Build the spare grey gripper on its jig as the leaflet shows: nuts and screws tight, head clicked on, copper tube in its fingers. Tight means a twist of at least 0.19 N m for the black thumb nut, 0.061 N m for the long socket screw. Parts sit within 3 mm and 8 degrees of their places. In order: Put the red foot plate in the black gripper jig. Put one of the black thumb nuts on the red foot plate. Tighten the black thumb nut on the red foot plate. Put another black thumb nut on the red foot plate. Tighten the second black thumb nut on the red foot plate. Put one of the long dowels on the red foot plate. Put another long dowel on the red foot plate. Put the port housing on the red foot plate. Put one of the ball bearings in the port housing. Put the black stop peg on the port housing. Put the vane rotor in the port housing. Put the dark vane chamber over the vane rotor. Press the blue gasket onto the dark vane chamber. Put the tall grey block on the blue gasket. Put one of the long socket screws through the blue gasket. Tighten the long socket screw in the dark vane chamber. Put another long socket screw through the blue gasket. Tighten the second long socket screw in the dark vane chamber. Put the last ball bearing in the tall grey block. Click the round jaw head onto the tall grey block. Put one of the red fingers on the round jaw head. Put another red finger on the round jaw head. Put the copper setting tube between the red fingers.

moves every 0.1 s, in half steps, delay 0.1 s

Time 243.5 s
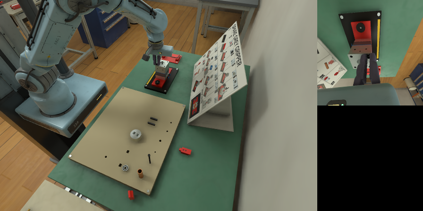C551 R494631425499600500406499533007e446535377

R505498503499602498500
R505496503500602500500
R504496501500602500500
R504496501498602501500e490494524
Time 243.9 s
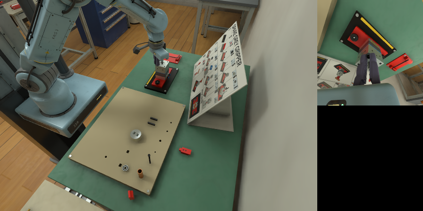C551 R495631426499600501456499590007e443533383

R504496501498602501500
R504496499500602500500
R504496499500600500500
R504496499500602500500
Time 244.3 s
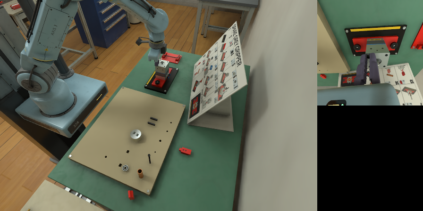C551 R495631426499600500532500595007e441531389

R503494497500604500500
R503494497500602500500
R503494497500602500500
R503494497500600500500
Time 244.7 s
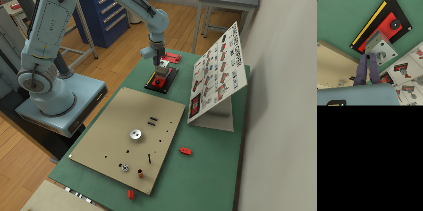C551 R496631425499600501590501544007e439530396

R503494497500604500500
R501494498500602500500e487494520
R501494498499602498500
R501494498499600498500
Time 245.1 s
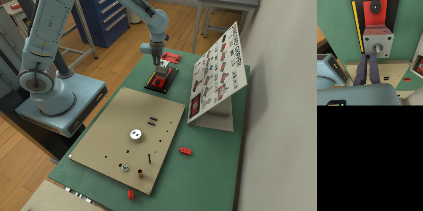C551 R496631425498600501595502468007e437530401

R501492498499600498500
R501492498502596499500
R502492499501560498500
R502494499499520498515
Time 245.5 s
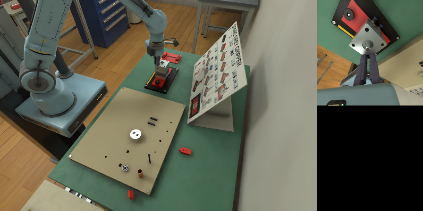C551 R495631424499600501547501412007e434529408

R502494499499502498506
hold
hold
hold
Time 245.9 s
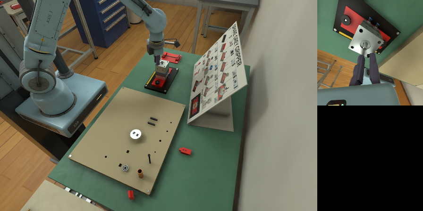C551 R496631424500600501538501408013e433529408

R501500498
R503500495501492502500
R503502497500456500500
R502502501500418500500
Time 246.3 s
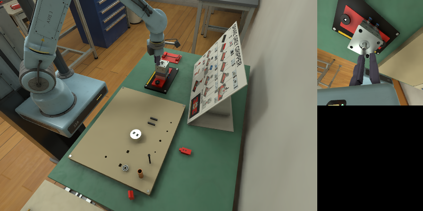C551 R496631424499600501545501411013e433529408

R503500503500402500500
R504500505500398500500e515502466
R504500505500398500500
R501500504500400500500
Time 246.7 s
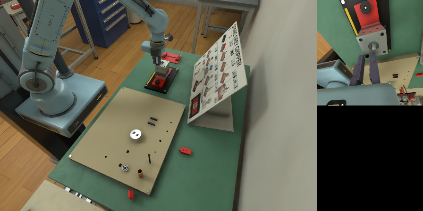C551 R497631425499600501594501465013e436529402

R500502506500400500500
R498502507500396500500
R497500505498398501500
R497500503498400501500
